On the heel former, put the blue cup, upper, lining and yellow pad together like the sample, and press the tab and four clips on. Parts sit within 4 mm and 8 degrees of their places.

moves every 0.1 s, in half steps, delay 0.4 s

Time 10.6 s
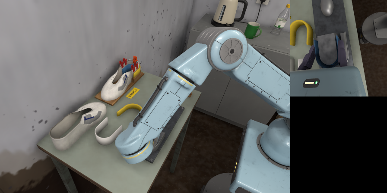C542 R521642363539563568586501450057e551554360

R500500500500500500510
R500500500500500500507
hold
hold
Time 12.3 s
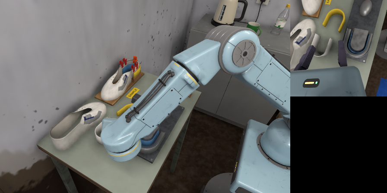C542 R490625362499559581600500502065e553551351

R364508487504430505500e477544530
R369510487504432505500
R380514487502434505500
R405512490502448504500
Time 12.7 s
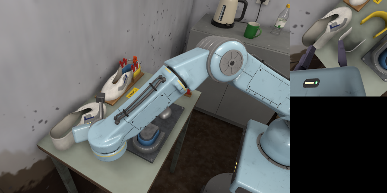C542 R461625360458556571586500551065e548559353

R438508495502466504500
R467506495499480503500
R488504497498490501500
hold
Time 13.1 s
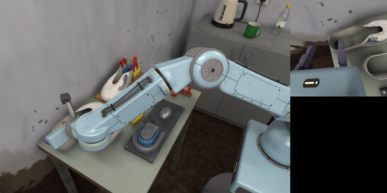C542 R437627358430553548556499583065e543569359

hold
R498502501
hold
hold
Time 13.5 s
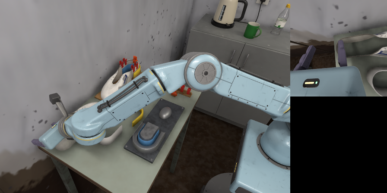C542 R432628357425552541548500588065e542572361

hold
R495520498500500500460
R488540497500500500460
R488548497500500500460
R492540497500500500465e490534498
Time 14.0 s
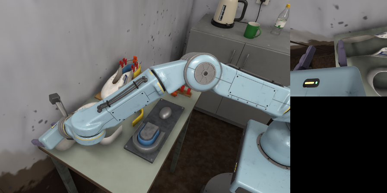C542 R432628357425552541548500588065e542572361

R495530494e493528499
R495522494
R499510494
hold
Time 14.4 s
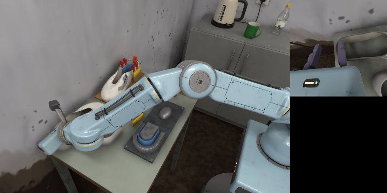C542 R430636357425552541548500588032e540579360

hold
hold
R498500501500500500476
hold
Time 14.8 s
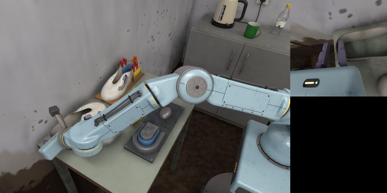C542 R430639355425552541548500588023e539582359

R500500500
hold
hold
hold
hold
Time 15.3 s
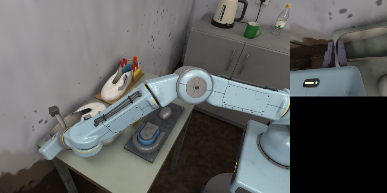C542 R429639355425552541548500588007e539582359

hold
R509466500
R521432497
R550414495
R575428490e547394520
R596436489500502500500e556392521
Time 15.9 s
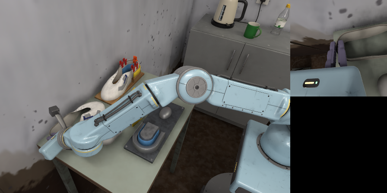C542 R430639355425552541548500588006e540580359

R609452488e559398515
R619466485502502499500e562406507
R629474485e567410502
R632484486499504498500e567422498
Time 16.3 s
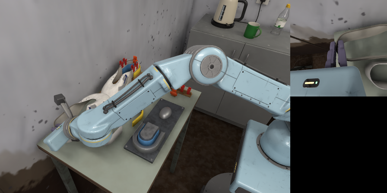C542 R442622354425552541548500588006e549558363

R632490486499504498500e566430494
R611496487e553448491
R579500490e538466492
R548502495e522482495
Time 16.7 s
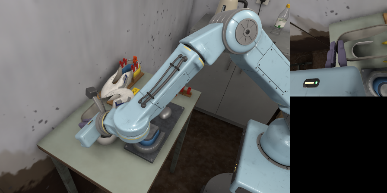C542 R468615351425552541549500587006e564538364

R523502496500502500500
hold
hold
R500500500
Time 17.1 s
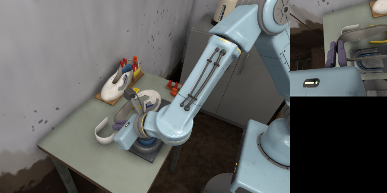C542 R489614349426552542550500587006e573530363

hold
hold
R521504512
R541508523499502498500
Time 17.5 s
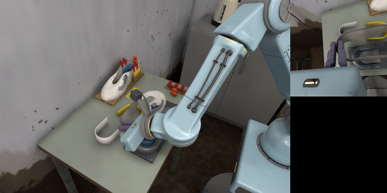C542 R491614348426552543550501586006e573530363

R550510528
R544514524
R539518522
R531524519
R520532511
